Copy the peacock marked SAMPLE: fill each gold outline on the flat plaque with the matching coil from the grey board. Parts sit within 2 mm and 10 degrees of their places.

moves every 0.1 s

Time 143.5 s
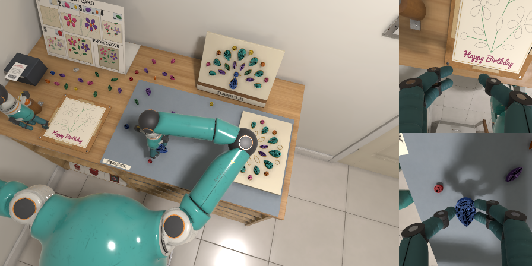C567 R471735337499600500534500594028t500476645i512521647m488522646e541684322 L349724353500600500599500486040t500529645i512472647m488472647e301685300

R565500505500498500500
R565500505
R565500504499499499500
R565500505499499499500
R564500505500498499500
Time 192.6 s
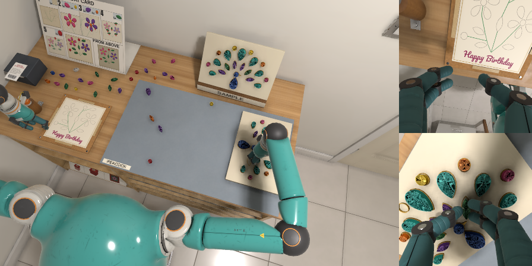C567 R566739328500600500412500452008t500487646i512512647m488512647e568682253 L349724353500600500599500486040t500529645i512472647m488472647e301684300

R499505500
R500503500
R500503500
R500503500
hold
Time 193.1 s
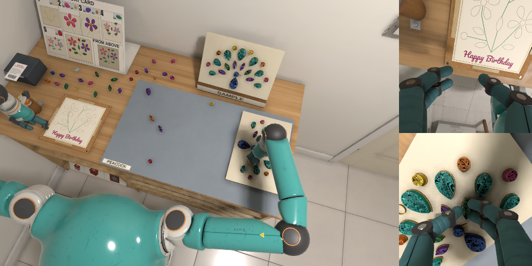C567 R566741328500600500412500452008t500487646i512512647m488512647e569682253 L349724353500600500599500486040t500529645i512472647m488472647e301684300

hold
Rt500505498i500496499m500496499
Rt500502500i500499500m500499500
Rt500499500i500501500m500501500
Rt500498500i500502500m500502500
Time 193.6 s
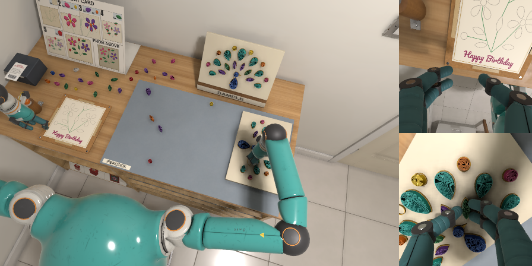C567 R566741328500600500412500452010t500486646i512513647m488513647e569682253 L349724353500600500599500486040t500529645i512472647m488472647e301684300

Rt500497500i500503500m500503500
hold
Rt500498500
hold
R500499500
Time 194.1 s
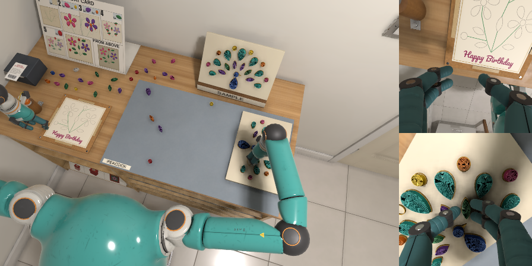C567 R566741328500600500412500452015t500483646i512515647m488515647e569682253 L349724353500600500599500486040t500529645i512472647m488472647e301684300

R500497500
R500495500
R500491500
R500489499
R500492500
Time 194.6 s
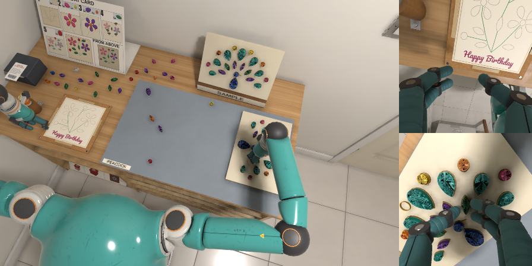C567 R566737328500600500412500452015t500483646i512516647m488515647e568682253 L349724353500600500599500486040t500529645i512472647m488472647e301684300

hold
hold
hold
R492497502t500495499i500505499m500505499
R483493506
R470494511
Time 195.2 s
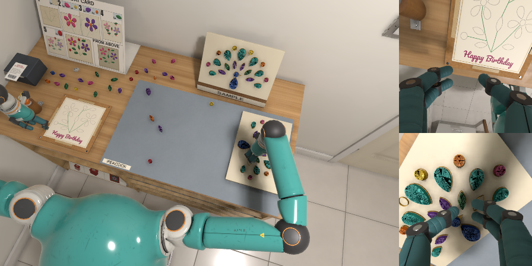C567 R563735329500600500412500452021t500480645i512518646m488518646e569682255 L349724353500600500599500486040t500529645i512472647m488472647e301684300

R459498515t500498500m500503500
R450499518
R444500520500501500500
R440500521
R440500522
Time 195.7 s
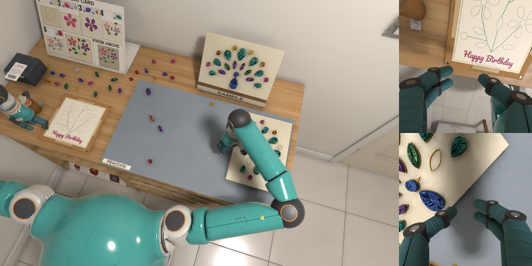C567 R535735339500600500412500453025t500478645i512520646m488521646e569686273 L349724353500600500599500486040t500529645i512472647m488472647e301684300

R440500522e488506555
R440501521
R439500522500500500500
R439500522
R440500522
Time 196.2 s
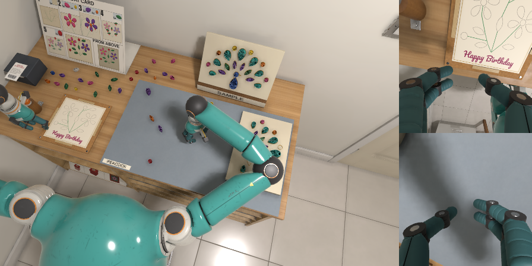C567 R501735351501600500412500453025t500478645i512520646m488521646e558690305 L349724353500600500599500486040t500529645i512472647m488472647e301685300

R441500521500501501500e461500549
R443500520
R447500519
R456502516
R465505512
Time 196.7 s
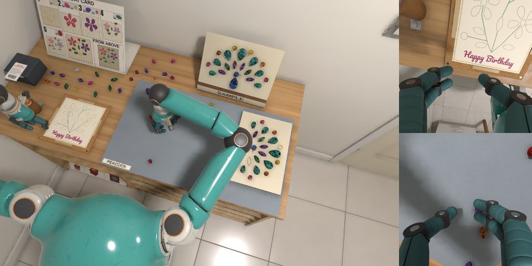C567 R472735361500600499411500454025t500478645i512520646m488521646e536690327 L349724353500600500599500486040t500529645i512472647m488472647e301685300

R478508508
R489510504
R496507501
hold
hold
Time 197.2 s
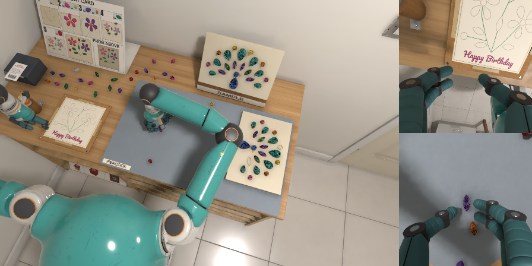C567 R465739363500600500411500454025t500478645i512520646m488521646e531692331 L349724353500600500599500486040t500529645i512472647m488472647e301685300

hold
R500507501500501500500t500501500m500499500
R499513501500502500500t500505498i500497499m500497499
R499514500t500501500i500499500m500499500
R500511500t500504499i500497499m500497499
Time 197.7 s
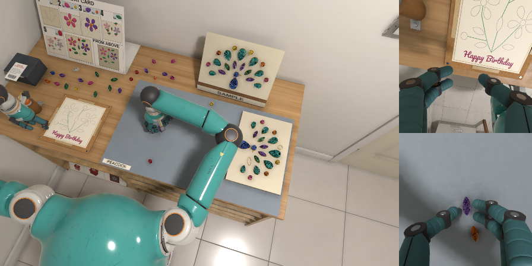C567 R465743364500600500411500455022t500481645i512519646m488519646e531694331 L349724353500600500599500486040t500529645i512472647m488472647e301685300

R500508500t500503500i500497500
R500505500t500500501i500500501m500500501e500500500
R500503500t500502500i500498500m500498500e501497499
Rt500498501i500501501m500500501e501498499
hold
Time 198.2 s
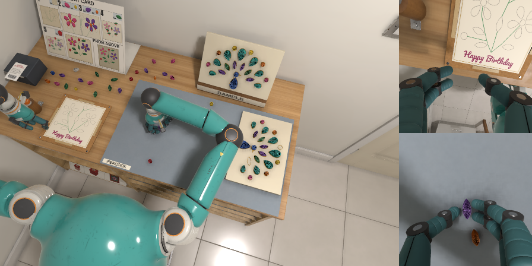C567 R465745364500600500411500455019t500482645i512518646m488518646e532695331 L349724353500600500599500486040t500529645i512472647m488472647e301684300

hold
Rt500504500i500496500m500496500
Rt500505500i500495500m500495500
Rt500505500i500494500m500495500
Rt500505500i500495500m500495500
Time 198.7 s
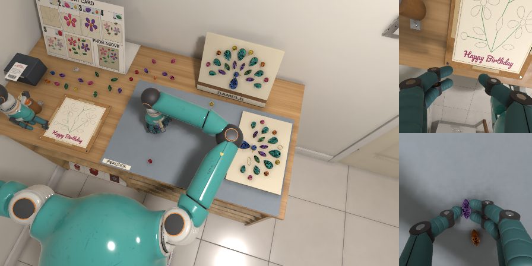C567 R465745364500600500411500455011t500486645i512514647m488514647e532695331 L349724353500600500599500486040t500529645i512472647m488472647e301684299

Rt500505500i500494500m500495500
Rt500500499i500499500m500495500
Rt500503499i500497499m500498499
Rt500506497i500495497m500496498
Rm500498498
R500498500t500507497i500495498m500496498
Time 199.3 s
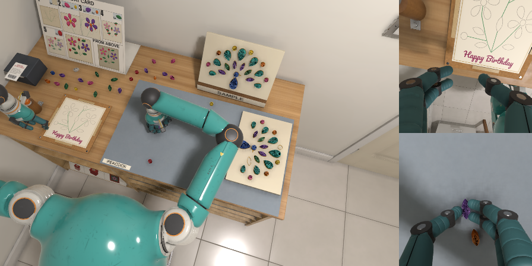C567 R465745364500600500411500455008t500487645i512512647m488512647e532695331 L349724353500600500599500486040t500529645i512472647m488472647e301684299

R500495500
R500490500t500506498
R501487499
R506483497500501500500
R513480495500502500500
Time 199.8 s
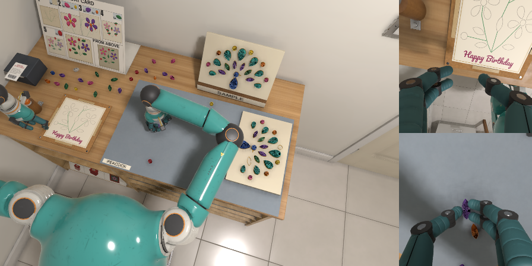C567 R466740363500600500410500456008t500487645i512512647m488512646e532692330 L349724353500600500599500486040t500529645i512472647m488472647e301684299

R528484489500504500500
R542491483500506500500
R551496479500507500500e541495464
R556499477500508499500
R556500476499508499500
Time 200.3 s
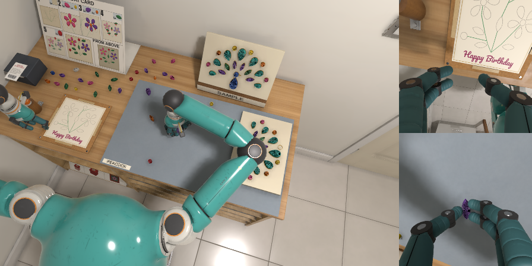C567 R489735354500600501406500466008t500487645i512512647m488512646e551689314 L349724353500600500599500486040t500529645i512472647m488472647e301685300

R557500477499508500500
R556500477500508500500
R556501477500508500500
R556500477499509500500
R557500477499509499500
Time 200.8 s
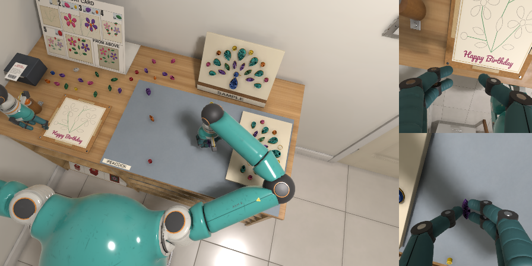C567 R520735341499600500402499481008t500487645i512512647m488512646e567688284 L349724353500600500599500486040t500529645i512472647m488472647e301685300

R557500477500508499500
R555500477500508500500
R552500479500508500500
R547501481499508500500
R539503484499507499500e498497473
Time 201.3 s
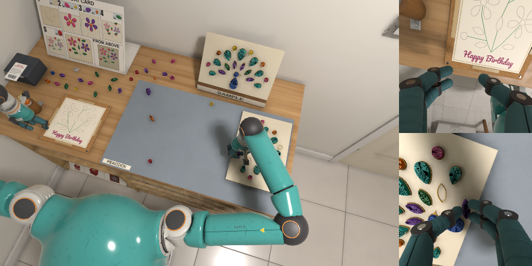C567 R549735330499600500400499496008t500487645i512512647m488512646e569682258 L349724353500600500599500486040t500529645i512472647m488472647e301685300

R531505487500506499500
R519508493
R510510497500502500500
R504507499
hold
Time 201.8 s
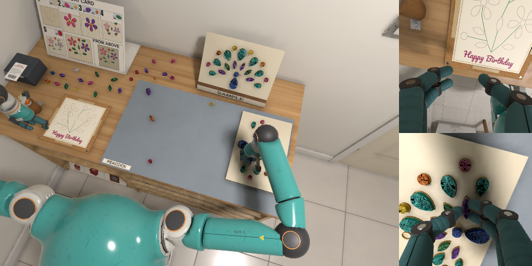C567 R559739326500600500400500503008t500487645i512512647m488512646e568682252 L349724353500600500599500486040t500529645i512472647m488472647e301685300

hold
R498503500500501499500
R498505500
R499504500500501500500
R500503500
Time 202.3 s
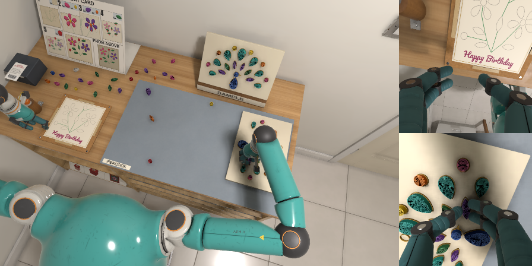C567 R558740326500600500400500504008t500487645i512512647m488512646e568682252 L349724353500600500599500486040t500529645i512472647m488472647e301685300

R500503500
hold
R500501500
R500501500
hold
hold
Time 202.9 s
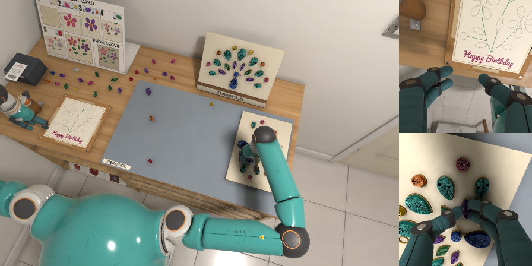C567 R558741326500600500400500504008t500487645i512512647m488512646e568682252 L349724353500600500599500486040t500529645i512472647m488472647e301685300

Rt500505499i500496499m500497499
Rt500502500i500499500m500499500
Rt500499500i500501500m500501500
Rt500498500i500502500m500502500
Rt500497500i500502500m500503500
